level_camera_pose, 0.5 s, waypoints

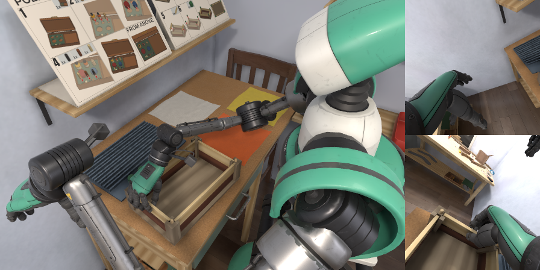R -155 694 491, -2 99 -10, -66 -9 -75, 4, tips 15 36 125, 21 55 126, 4 55 125, -13 66 121, -28 69 109. L -288 474 316, 0 100 0, 94 0 -33, 96, tips 15 12 123, 21 -106 124, 4 -106 125, -13 -107 122, -28 -104 102. Base. Camera 1585, 0 65 76, 100 0 0
R461674373498599490434491425004t500500500i500500500m500500500r500500500l500500500 L428618329500600500594500467096t500500500i500500500m500500500r500500500l500500500 B500500500

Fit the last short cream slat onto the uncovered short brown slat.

R461674373498599490434491425008t500498500i500503500m500502500r500503500l500503500
